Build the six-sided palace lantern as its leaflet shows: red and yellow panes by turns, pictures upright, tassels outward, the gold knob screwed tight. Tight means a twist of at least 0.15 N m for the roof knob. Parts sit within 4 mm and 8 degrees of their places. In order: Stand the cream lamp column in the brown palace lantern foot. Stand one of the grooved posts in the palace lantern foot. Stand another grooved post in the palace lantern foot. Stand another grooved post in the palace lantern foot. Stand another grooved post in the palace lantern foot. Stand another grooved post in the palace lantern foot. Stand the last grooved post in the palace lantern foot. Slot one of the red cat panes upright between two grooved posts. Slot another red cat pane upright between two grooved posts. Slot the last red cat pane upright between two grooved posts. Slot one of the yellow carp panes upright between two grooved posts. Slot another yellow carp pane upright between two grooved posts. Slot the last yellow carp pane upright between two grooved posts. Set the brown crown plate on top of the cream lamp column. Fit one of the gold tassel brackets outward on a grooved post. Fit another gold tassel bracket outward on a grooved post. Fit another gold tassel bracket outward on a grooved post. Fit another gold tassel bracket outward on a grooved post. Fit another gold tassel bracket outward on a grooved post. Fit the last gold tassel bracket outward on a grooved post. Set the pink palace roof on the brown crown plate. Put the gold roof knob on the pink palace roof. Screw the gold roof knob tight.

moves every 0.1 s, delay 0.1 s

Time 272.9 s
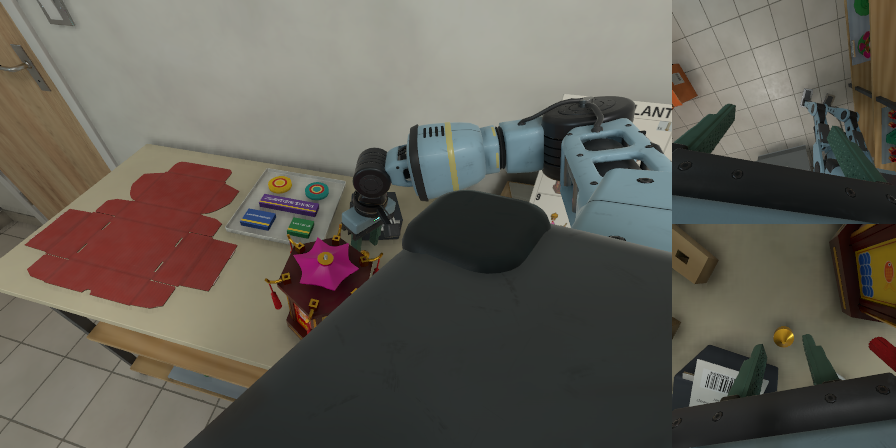C547 R517641365499600501421500438044e586556344 L393565195500600500571500571110e398541125 E455546

R500521500
R500516500
R500509500
hold
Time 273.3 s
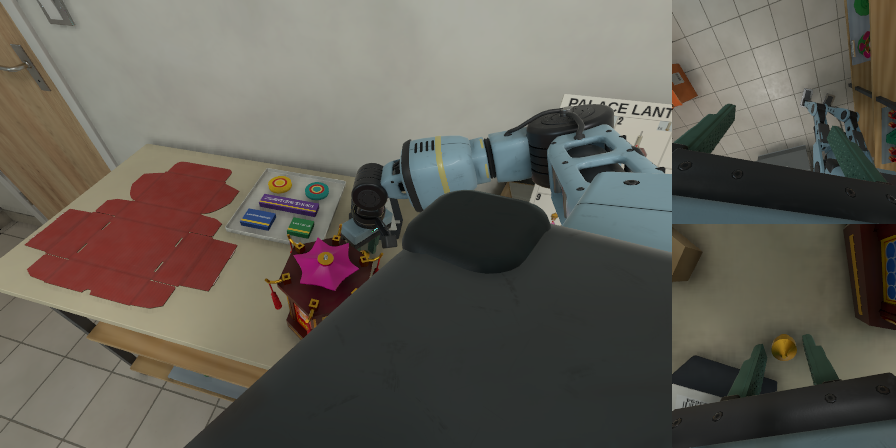C547 R517650365499600500422500437044e583560344 L393565195500600500571500571110e398541125 E455546

hold
R500500500500500501460
R500500500500500501460
R500500500500500500460
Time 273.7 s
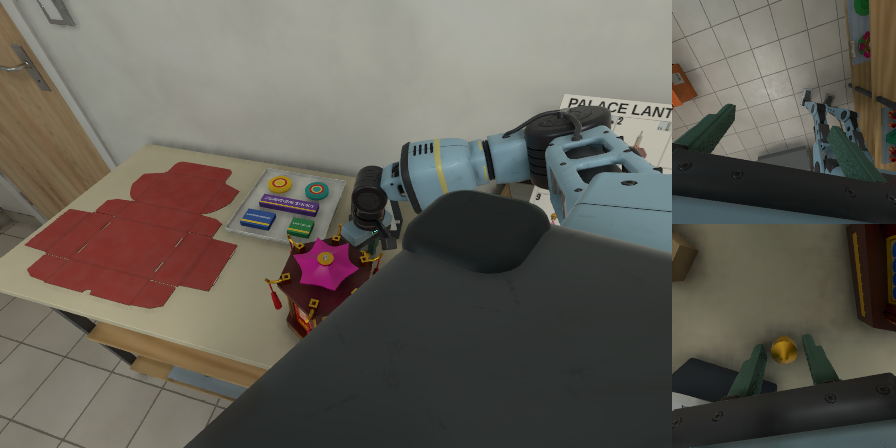C547 R517651365499600501422499437034e583560344 L393565195500600500571500571110e398541125 E455546

hold
hold
hold
R500493500
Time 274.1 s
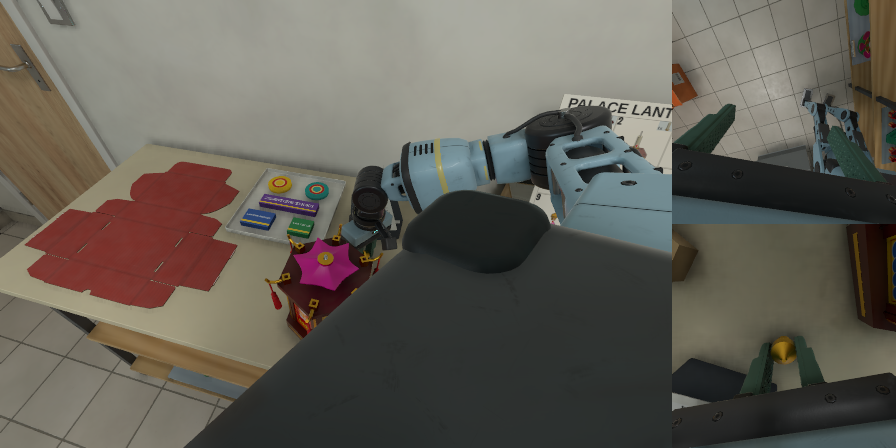C547 R517651365499600501422499437026e583560344 L393565195500600500571500571110e398541125 E455546

R500484500
R500471500
R500460500
R499449498
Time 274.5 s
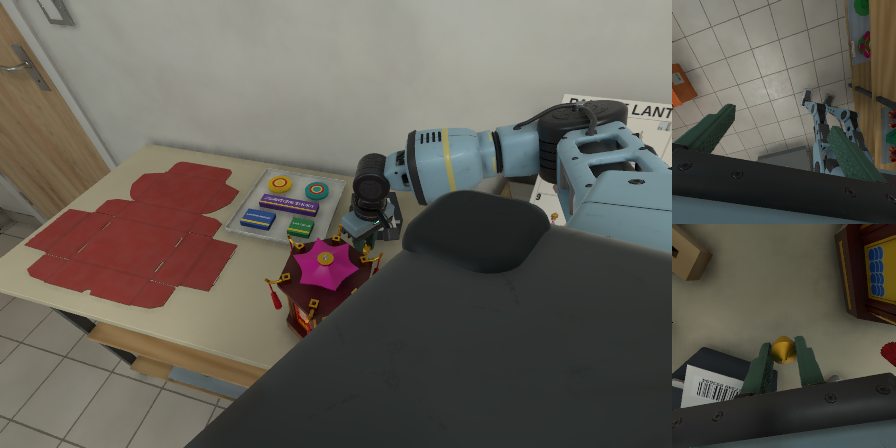C547 R517641365499600501422499437026e585558343 L393565195500600500571500571110e398541125 E455546

R497444495499498500500e508482498
R492443488500494499500
R488446480500490499500
R483453470499485499500
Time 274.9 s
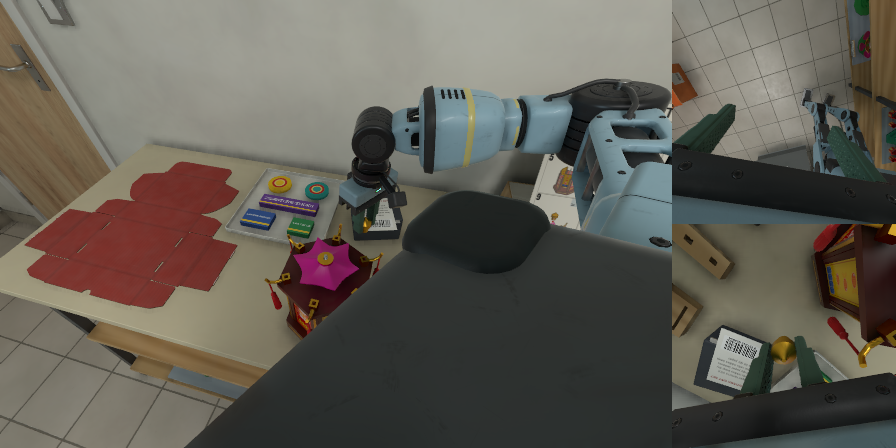C547 R515617361499600501426500433026e589550342 L393565195500600500571500571110e398541125 E455546

R478459463499481500500
R475466457500479500500
R474471455500478500500
R475475457500478500500e471492512
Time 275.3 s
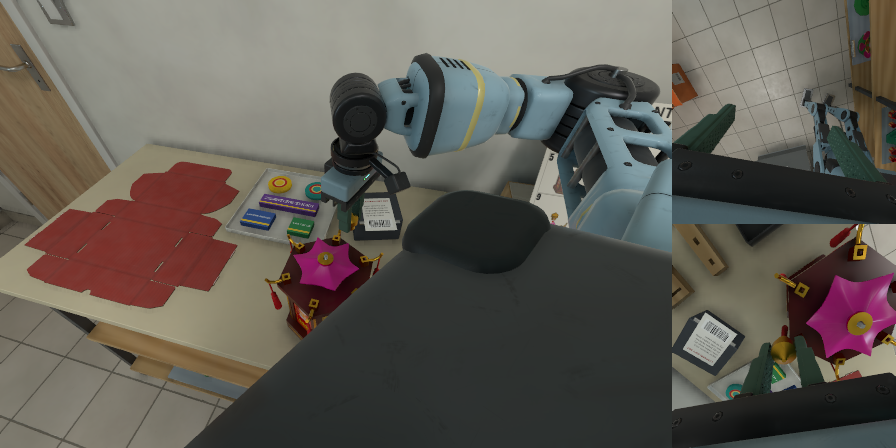C547 R505600344499600501448500414026e584547345 L393565195500600500571500571110e398541125 E455546

R478478462499481500500e469491510
R483487471499486499500e475495508
R488496481500490500500
R495507490500495500500
